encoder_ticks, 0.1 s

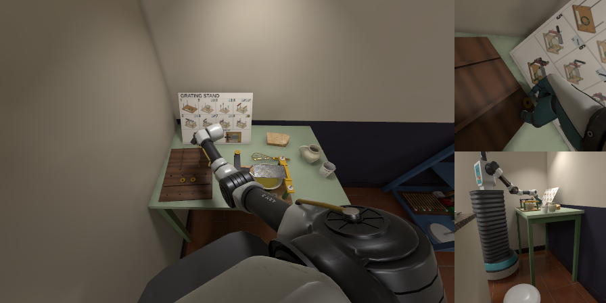R joints 42 -3 48 -3 -53 -1, 663 -195 886, 0 -1 -100, 100 5 0, 23, tips 15 21 124, 15 73 125, 7 44 74, -10 40 66, -22 39 60. Torso joints 448. Base. Head -26 49. Camera 64 -37 1548, 59 -29 -75, -43 -90 0
2524,2011,2596,2019,1445,2041,23,15,21,124,15,73,125,7,44,74,-10,40,66,-22,39,60,448,0,0,2048,1755,2601

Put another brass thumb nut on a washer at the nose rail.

2525,2011,2585,2018,1455,2042,23,15,20,124,15,72,125,6,44,73,-10,40,66,-21,39,60,448,0,0,2048,1755,2601
